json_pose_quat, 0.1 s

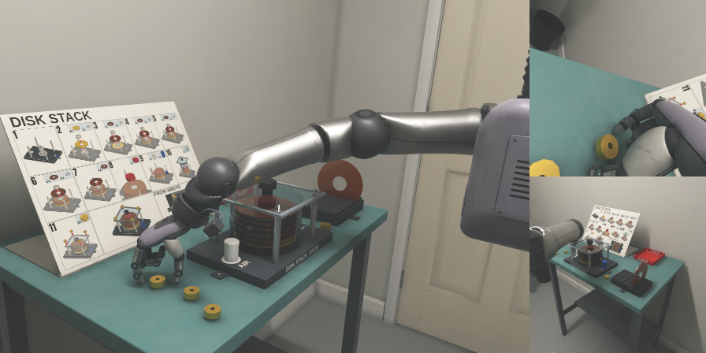R 543 279 16, 0 0 -100, 79 61 0, 29, tips 12 11 104, 12 68 106, 5 37 60, -8 34 54. Base. Camera 48 738 388, 52 -81 -27, -84 -55 5
{"arm": {"position": [0.543, 0.279, 0.016], "rotation": [0.001, -0.441, -0.898, -0.002], "gripper": 0.029, "thumb": [0.012, 0.011, 0.104], "index": [0.012, 0.068, 0.106], "middle": [0.005, 0.037, 0.060], "ring": [-0.008, 0.034, 0.054]}, "base": [0.000, 0.000, 0.000]}

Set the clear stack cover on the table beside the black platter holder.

{"arm": {"position": [0.542, 0.279, 0.020], "middle": [0.005, 0.037, 0.062], "ring": [-0.008, 0.034, 0.055]}}
